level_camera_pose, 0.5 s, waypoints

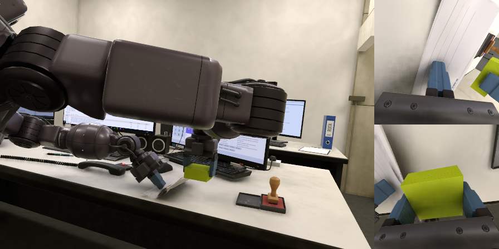R 57 207 848, 0 100 0, 93 0 -37, 76. L -66 277 892, 71 70 -10, 69 -71 -10, 0. Camera 294, 1 8 100, 100 -8 0
R514552462500600500593500463076 L483569473571570490569429490000

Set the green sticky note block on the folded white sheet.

R504554467500600500592500462066 L483570473570570490570429490000
